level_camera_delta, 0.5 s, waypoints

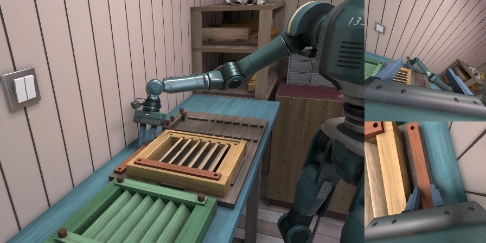R -151 489 984, -18 89 -41, -92 0 40, 28. L 280 -45 700, -75 18 63, 55 -35 76, 110. Base. Camera 529, -1 38 92, 100 4 0

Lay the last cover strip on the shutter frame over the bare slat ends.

R503434500501502499494 B500500500
